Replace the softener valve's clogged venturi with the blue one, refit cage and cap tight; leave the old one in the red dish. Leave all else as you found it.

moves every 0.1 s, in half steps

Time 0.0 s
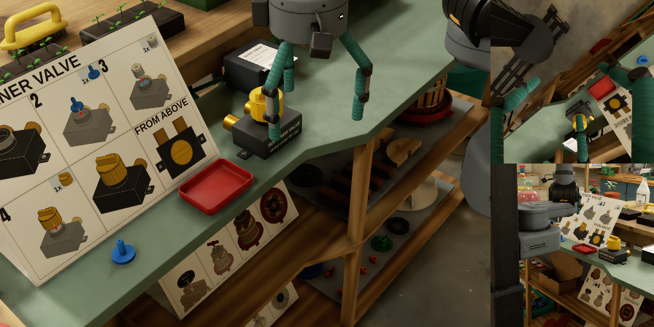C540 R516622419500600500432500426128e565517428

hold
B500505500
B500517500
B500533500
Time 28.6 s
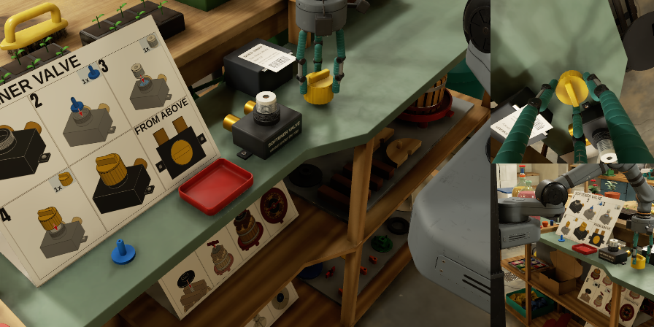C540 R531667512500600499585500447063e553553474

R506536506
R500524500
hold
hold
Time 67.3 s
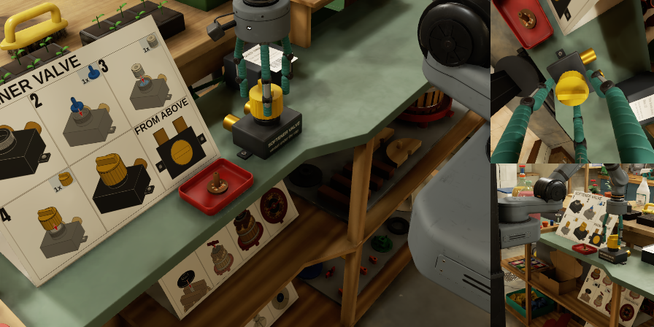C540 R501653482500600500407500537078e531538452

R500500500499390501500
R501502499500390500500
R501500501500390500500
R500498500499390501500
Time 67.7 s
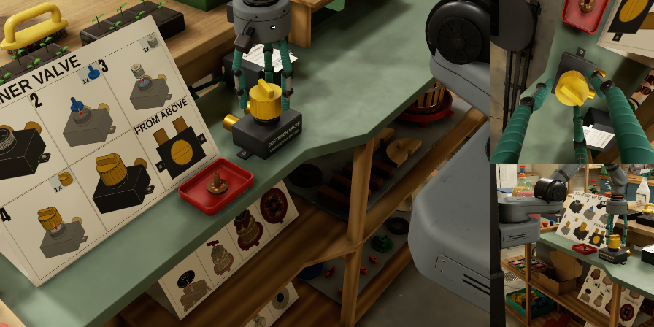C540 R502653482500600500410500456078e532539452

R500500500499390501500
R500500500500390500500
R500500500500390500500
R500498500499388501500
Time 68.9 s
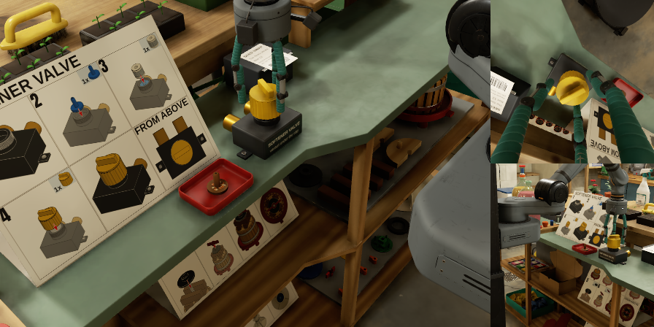C540 R502653482500600500547500412076e536540453

R499502499500608500500
R500500500500612500460
R500500500500610500460
R501500499500610500490
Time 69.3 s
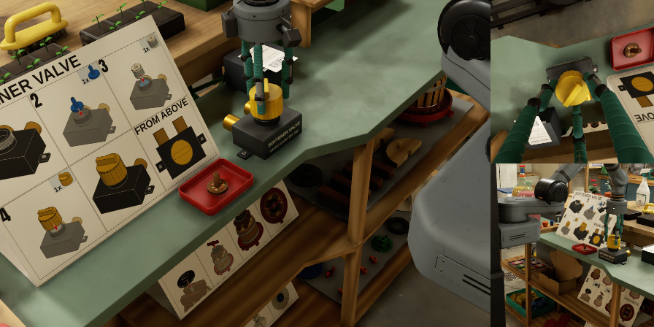C540 R502653482500600500466500406063e534540453

R501500499500610500490
R501500499499610499490
R501500499499610499500
R501500499500610500500
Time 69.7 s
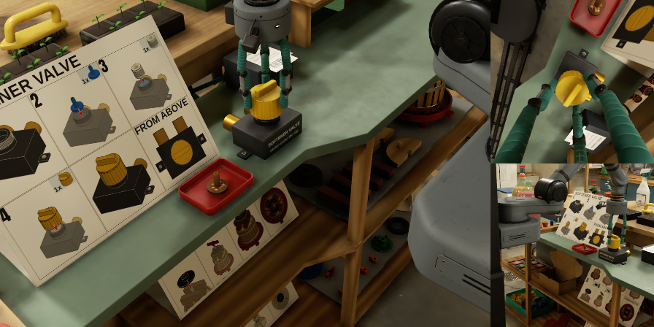C540 R502653482500600500407500462063e533539453

R501500499499610499500
R501500499499612499500
R501502499499612499500
R501502499499610499500
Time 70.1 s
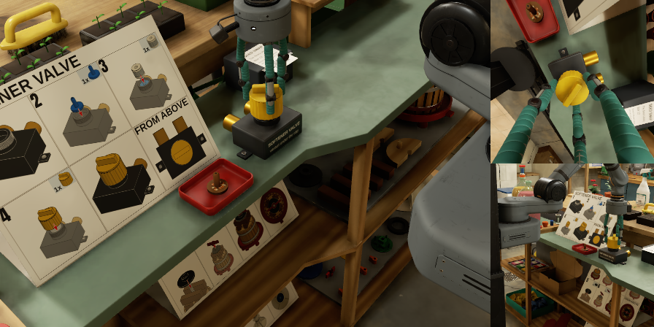C540 R502653482500600500410500544063e531538452

R500502500499610499500
R500502500499610499500
R500502500499612499500
R500502500499610499500
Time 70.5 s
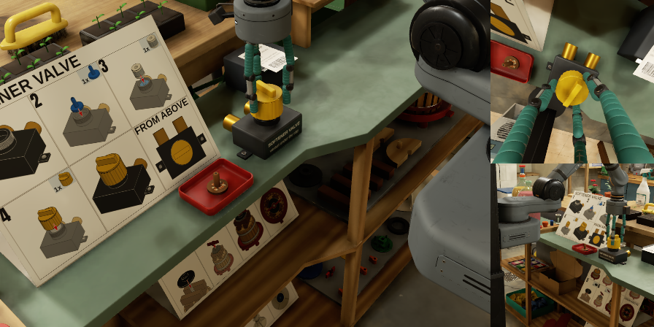C540 R502653482500600500473500596063e530538451

R500502500499608499500e499502501
R500502500500610500500
R500502500500612500500
R500502500499604499500
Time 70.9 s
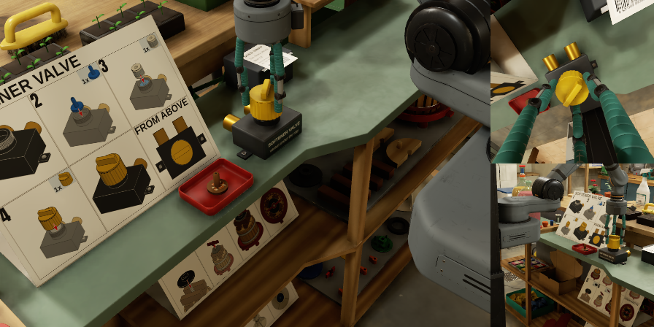C540 R502653482500600500552500585063e529538451

R500502500500564500500
hold
hold
hold
R500502500499498501515
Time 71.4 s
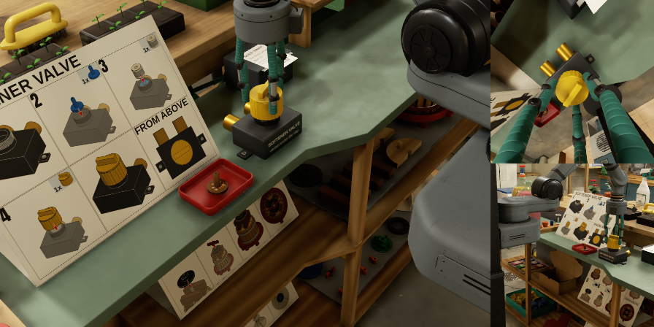C540 R502653482500600500567500574063e528538450

R500502500499488501500
R500500500500450500500
R500498500500410500500
R500500500500392500500
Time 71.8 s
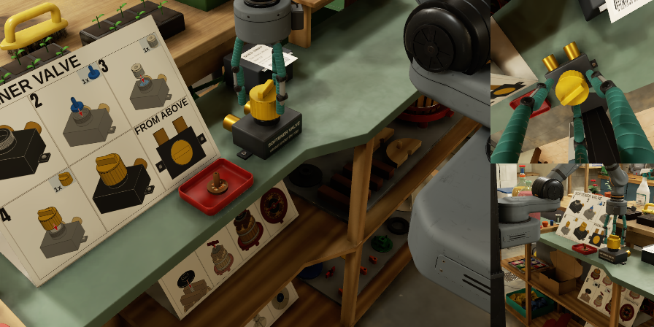C540 R502653482500600500537500593078e529538451

R501500501500390500500
R499500501500390500500
R499500499499390501500
R500500500499390501500
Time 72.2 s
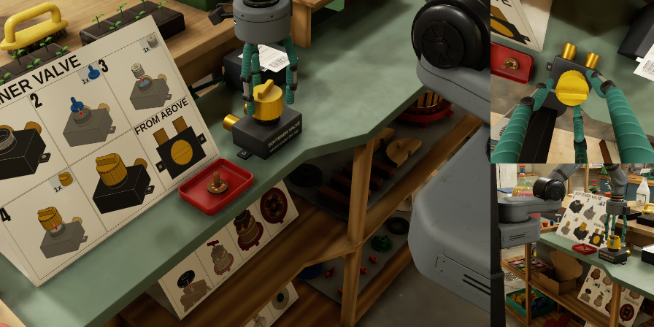C540 R502654482500600500455500589078e530538452

R501500501499390501500
R500500500500390500500
R500500500500390500500
R500500500499390501500
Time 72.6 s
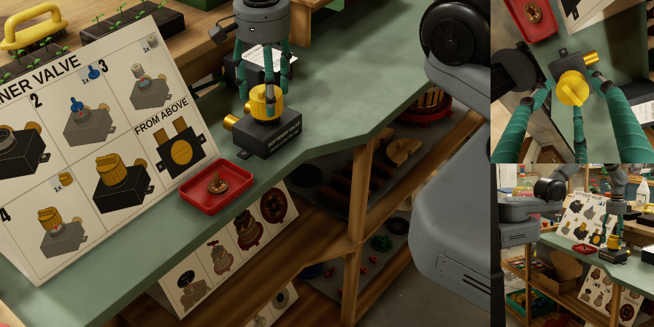C540 R502653482501600500404500527078e531539452

R500500500499390501500
R500500500499390501500
R500500500500390500500
R500500500500390500500
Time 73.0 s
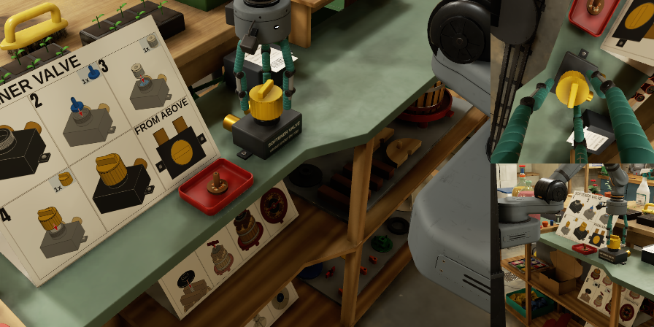C540 R502654482500600500415500447078e532539453

R500500500499390501500
R500500500499390501500
R501500501500390500500
R500500500500390500500
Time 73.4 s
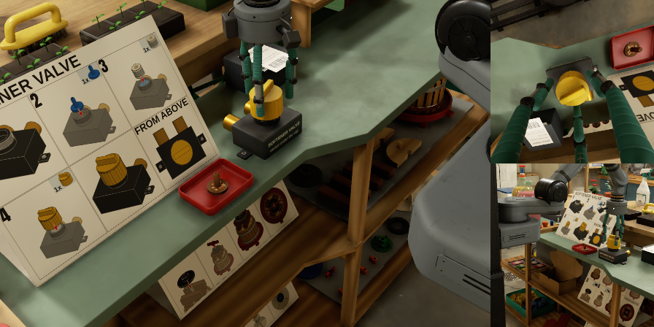C540 R502653482500600500484500401078e534540453

R499500499500390500500
R500500500500390500500e513508502
R501500501499398501460
R501500501499440501460
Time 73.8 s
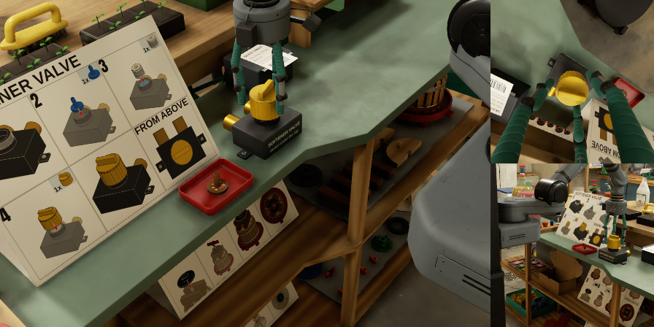C540 R502653482500600500560500420077e536541453

R499500499500490500460
R499500499500546500460
R500500500500590500460
R500500500500608500490
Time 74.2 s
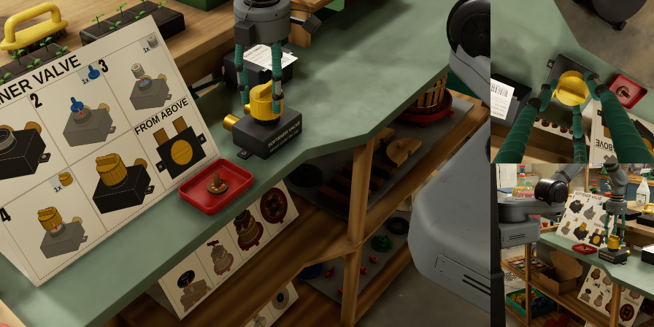C540 R502653482500600500547500412063e535541453

R500500500500612500490
R500500500500612500490
R500500500500610500500
R500500500499610499500
